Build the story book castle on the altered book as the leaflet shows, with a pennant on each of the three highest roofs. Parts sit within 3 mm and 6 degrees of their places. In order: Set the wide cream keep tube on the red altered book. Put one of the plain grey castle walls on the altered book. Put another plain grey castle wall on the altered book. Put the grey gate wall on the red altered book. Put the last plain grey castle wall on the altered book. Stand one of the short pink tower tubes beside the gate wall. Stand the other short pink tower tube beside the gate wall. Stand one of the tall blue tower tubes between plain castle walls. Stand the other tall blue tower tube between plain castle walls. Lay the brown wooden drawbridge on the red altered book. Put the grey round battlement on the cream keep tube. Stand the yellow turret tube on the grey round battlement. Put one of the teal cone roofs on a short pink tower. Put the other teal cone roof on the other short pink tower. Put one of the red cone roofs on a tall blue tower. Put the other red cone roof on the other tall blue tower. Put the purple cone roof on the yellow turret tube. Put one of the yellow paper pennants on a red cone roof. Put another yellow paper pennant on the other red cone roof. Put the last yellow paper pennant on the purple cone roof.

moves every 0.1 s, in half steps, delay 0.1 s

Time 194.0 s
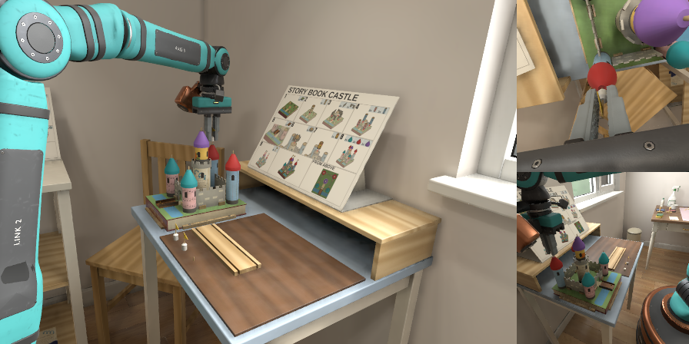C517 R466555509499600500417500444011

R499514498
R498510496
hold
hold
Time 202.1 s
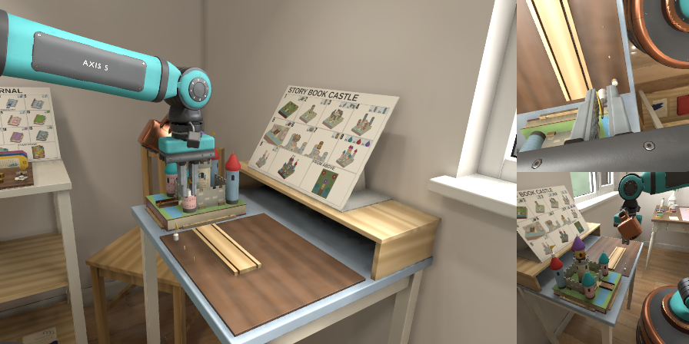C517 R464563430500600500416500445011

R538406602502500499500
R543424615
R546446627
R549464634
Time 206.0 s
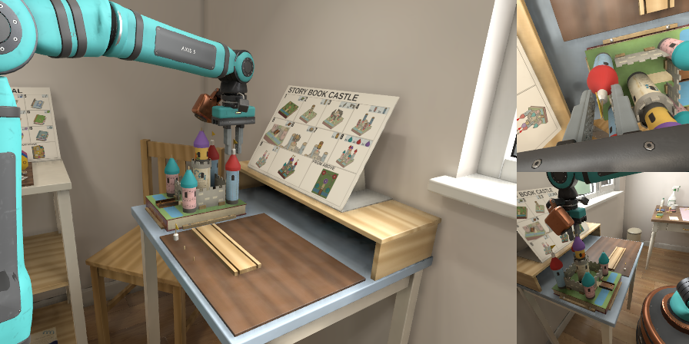C517 R484556482500600501416500445021

R498420496
R494396492
R480398468
R460416437
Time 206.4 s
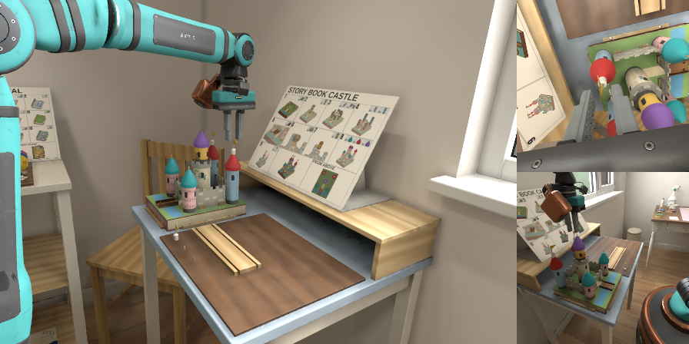C517 R484542481500600501417501445021

R442450408
R430474392500500500505
R427502386
R426518385
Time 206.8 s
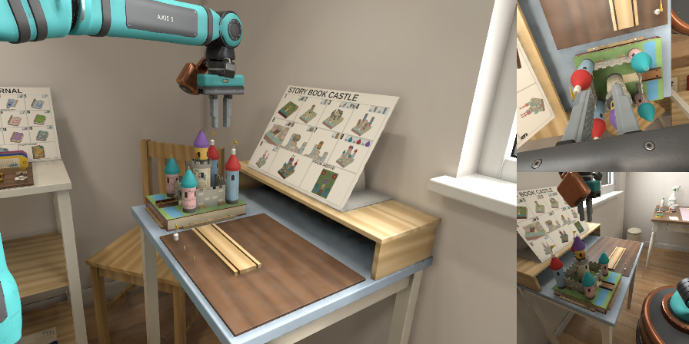C517 R474537465500600501417501445026

R428536388
R433552395
R438572405
R446588415
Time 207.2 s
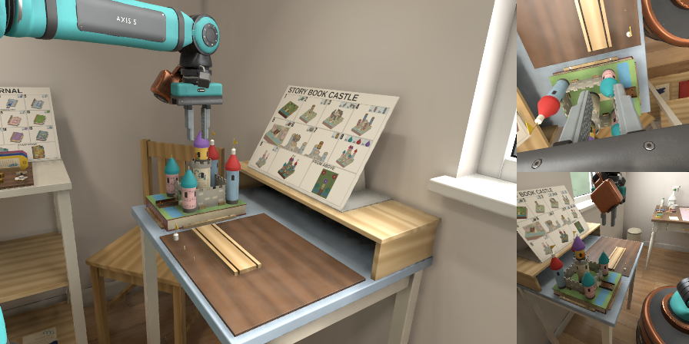C517 R462544448500600501417501445026

R455604431
R464614444
R473624458498500501500
R480626468
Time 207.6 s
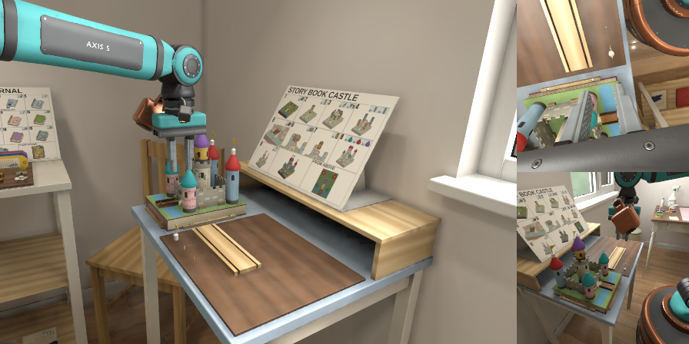C517 R456563438500600501417501445026

R485622478
R491608486
R494584492
R496560495
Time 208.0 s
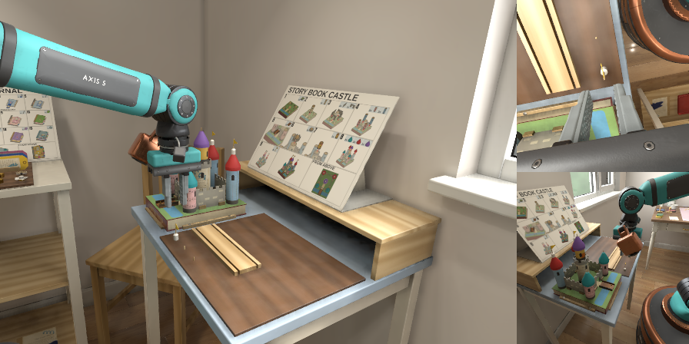C517 R454582435500600500416500445026

R496532497
hold
hold
hold
